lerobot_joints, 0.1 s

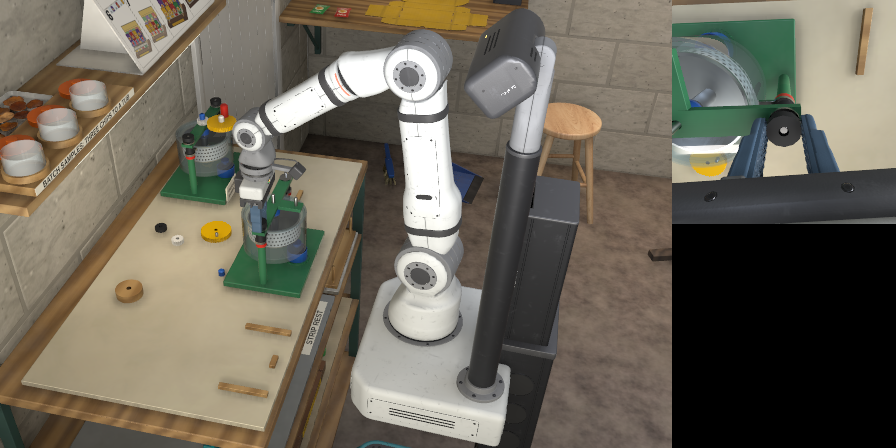R joints 8 2 125 0 52 167, 431 -49 200, 1 0 -100, -9 100 0, 29. Torso joints 530. Base. Camera -54 1167 1166, 20 -78 -60, -97 -26 1
{"j1.pos": 7.6, "j2.pos": 2.4, "j3.pos": 125.1, "j4.pos": 0.2, "j5.pos": 51.8, "j6.pos": 167.0, "grip.pos": 26, "t1.pos": 530.5, "forward.pos": 0.0, "left.pos": 0.0, "turn_left.pos": 0.0}

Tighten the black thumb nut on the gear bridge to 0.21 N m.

{"j1.pos": 7.5, "j2.pos": 2.2, "j3.pos": 125.2, "j4.pos": 0.3, "j5.pos": 51.9, "j6.pos": 154.4, "grip.pos": 40, "t1.pos": 530.5, "forward.pos": 0.0, "left.pos": 0.0, "turn_left.pos": 0.0}
